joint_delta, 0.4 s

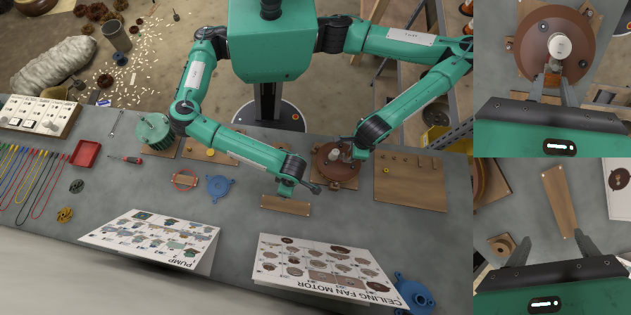R joints 101 8 -103 76 -77 82 -2, 632 47 934, 0 0 -100, 93 -36 0, 80. L joints 107 62 -109 119 -85 83 -46, 499 307 916, 0 0 -100, -98 20 0, 29. Torso joints 559. Base. Camera 864 -38 1810, -38 -11 -92, -2 99 -12

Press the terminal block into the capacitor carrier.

L481548517509511438464472 B500500500
